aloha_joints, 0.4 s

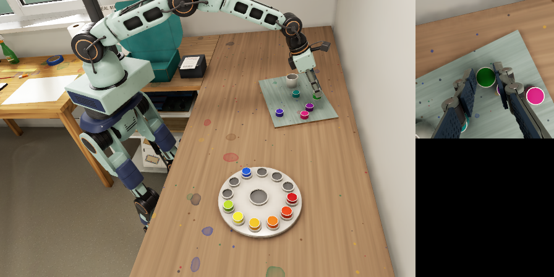R joints -29 69 5 51 -11 38 13, 701 391 86, 35 16 -92, 41 -91 0, 28. Torso joints 416. Base. Camera 928 -554 745, -49 56 -67, 83 52 -17
[-0.506, 1.205, 0.087, 0.884, -0.191, 0.667, 0.222, 0.21, 0.416, 0.000, 0.000, 0.000]

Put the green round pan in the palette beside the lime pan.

[-0.355, 0.998, 0.116, 1.288, -0.189, 0.476, 0.124, 0.14, 0.416, 0.000, 0.000, 0.000]
